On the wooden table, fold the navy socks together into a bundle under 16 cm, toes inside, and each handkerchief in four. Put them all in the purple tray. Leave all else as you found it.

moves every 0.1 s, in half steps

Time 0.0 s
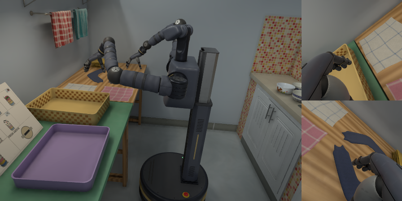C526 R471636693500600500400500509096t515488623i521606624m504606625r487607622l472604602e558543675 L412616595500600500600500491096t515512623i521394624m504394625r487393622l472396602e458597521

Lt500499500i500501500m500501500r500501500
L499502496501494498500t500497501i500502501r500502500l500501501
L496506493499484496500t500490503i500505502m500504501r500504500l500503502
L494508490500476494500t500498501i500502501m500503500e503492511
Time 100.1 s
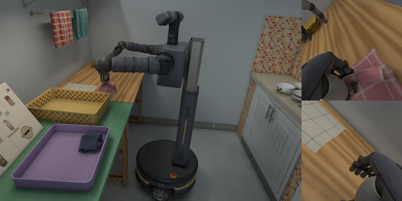C526 R417640693499600500400499496064t515507624i521586625m504586625r487587622l472589609e509606738 L420655641500600501487501401001t516456620i521441624m504439624r488440622l473438609e440589545

L500404500t500496499i500503499r500501500l500501500e504446493
L500402500m500502500r500502500l500502500
L500404500t501495499i500504499
L502410501
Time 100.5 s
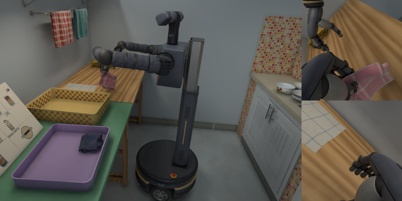C526 R417640693500600500400500496064t515507624i521586625m504586625r487587622l472589609e509606738 L420635641500600501487501401001t516456621i521441624m504440625r488442622l473440609e441579543

L502424501m500502499r500501500l500501500e506462500
L500442500t500494498i500505498m500503499r500501500l500501500e506470502
L500466500e504482501
L500486500r500501500l500501500
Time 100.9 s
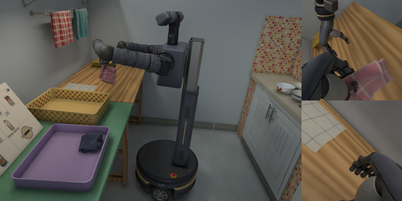C526 R418640693500600500400500496064t515507624i521586625m504586625r487587622l472589609e509606738 L420624641500600501487501401000t516456621i521441624m504440625r488443622l473441609e442573543

hold
hold
hold
hold
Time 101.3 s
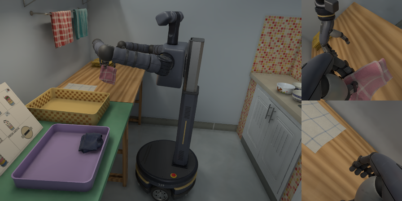C526 R417640693499600500400499496064t515507624i521586625m504586625r487587622l472589609e509606738 L420624641500600501487501401000t516456621i521441624m504440625r488443622l473442609e442573543

hold
hold
hold
hold
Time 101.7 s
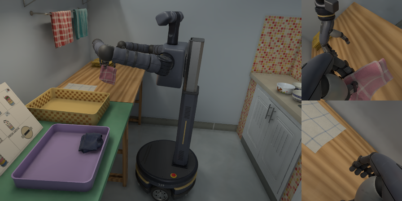C526 R417640693500600500400500496064t515507624i521586625m504586625r487587622l472589609e509606738 L420624641500600501487501401000t516456621i521441624m504440625r488443622l473442609e442573543

hold
L498492475500492500500
L495484447500484500500
L492474419500476500500
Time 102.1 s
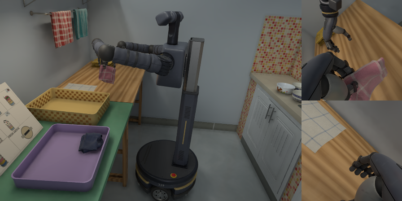C526 R417640693500600500400500496064t515507624i521586625m504586625r487587622l472589609e509606738 L419622634500600501495501400000t516456621i521441624m504440625r488443622l473442609e444571538

L492472403500468500500e539472407
L492470397500464500500e548470403
L493472399500462500500e550480410
L492478403499462498500e550490418
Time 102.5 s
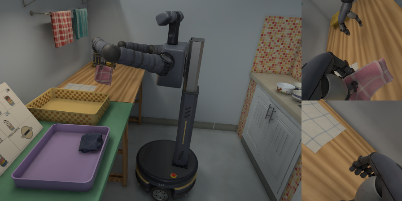C526 R418640693500600500400499496064t515507624i521586625m504586625r487587622l472589609e509606738 L418616612499600501522501402000t516456621i521441624m504440625r488443622l473442609e453567518

L491482407499462498500e553492425
L491486409500462500500e553496433
L492488411500462500500
L493492416498462499500
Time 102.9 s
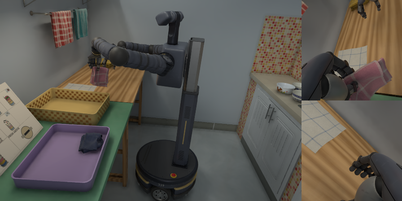C526 R417640693500600500400500496064t515507624i521586625m504586625r487587622l472589609e509606738 L416613595499600501546501411000t516456621i521441624m504440625r488443622l473442609e464566503

L493494417498462499500
L492496419498464499500
L494498420500462500500
L493500422500462500500e544516464
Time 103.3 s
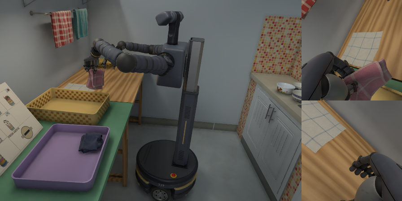C526 R417640693500600500400500496064t515507624i521586625m504586625r487587622l472589609e509606738 L414612575499600501571501430000t516456621i521441624m504440625r488443622l473442609e475570492

L493500422498462499500
L493498424498462499500
L492500426498462499500
L492500426500462500500
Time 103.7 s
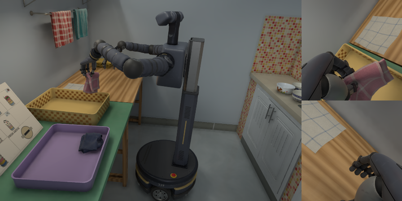C526 R417640693500600500400500496064t515507624i521586625m504586625r487587622l472589609e509606738 L413612559499600500588501452000t516456621i521441624m504440625r488443622l473442609e483575486

L492500426500462500500
L494498426498462499500
L494498428498462499500
L494500428498462501500
